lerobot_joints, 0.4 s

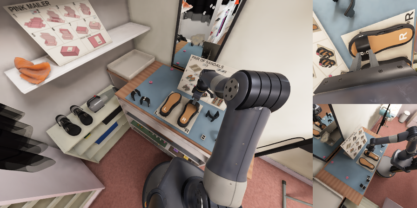R joints -26 46 70 0 63 -63, 536 234 117, 0 0 -100, -100 2 0, 25. Torso joints 511. Base. Camera 1 197 707, 48 34 -81, 58 -82 0
{"j1.pos": -26.1, "j2.pos": 46.3, "j3.pos": 70.5, "j4.pos": 0.2, "j5.pos": 63.1, "j6.pos": -62.8, "grip.pos": 22, "t1.pos": 510.9, "forward.pos": 0.0, "left.pos": 0.0, "turn_left.pos": 0.0}

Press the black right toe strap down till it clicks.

{"j1.pos": -26.1, "j2.pos": 47.0, "j3.pos": 70.8, "j4.pos": 0.3, "j5.pos": 62.1, "j6.pos": -62.8, "grip.pos": 22, "t1.pos": 510.9, "forward.pos": 0.0, "left.pos": 0.0, "turn_left.pos": 0.0}
